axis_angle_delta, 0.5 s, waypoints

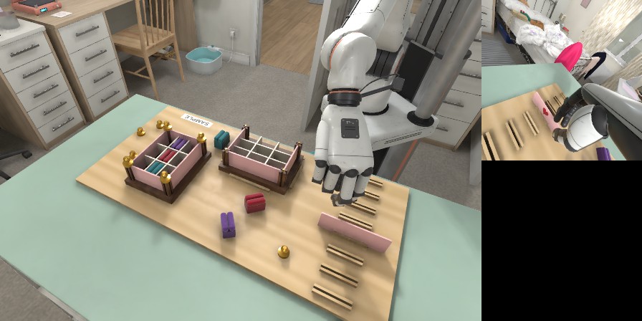R 491 420 122, 0 1 -100, 39 92 0, 11, tips 21 50 176, 34 83 178, 9 83 178, -14 57 94, -30 56 85. Camera 853 740 632, -25 -67 -70, -94 35 1

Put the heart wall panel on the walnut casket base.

position: -1.1 6.3 -1.9; rotation: 0.00 -0.01 -1.00 23.7; gripper: 1.1; thumb: 0.0 0.1 0.0; index: 0.0 -0.1 0.0; middle: 0.0 0.0 0.0; ring: 0.0 0.0 -0.1; little: 0.0 0.0 0.0
